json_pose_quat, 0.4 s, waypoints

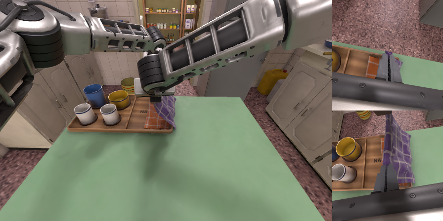R 501 120 185, 68 20 -71, 28 -96 0, 2. L 691 145 180, 60 8 -80, 13 -99 0, 2. Base. Camera 123 14 452, 74 13 -67, 17 -99 0
{"right": {"position": [0.501, 0.120, 0.185], "rotation": [0.054, -0.916, -0.129, -0.377], "gripper": 0.002}, "left": {"position": [0.691, 0.145, 0.180], "rotation": [0.022, -0.946, -0.063, -0.318], "gripper": 0.002}, "base": [0.000, 0.000, 0.000]}

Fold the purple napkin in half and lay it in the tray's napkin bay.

{"right": {"position": [0.492, 0.181, 0.159], "rotation": [0.055, -0.916, -0.129, -0.376], "gripper": 0.000}, "left": {"position": [0.683, 0.206, 0.152]}}
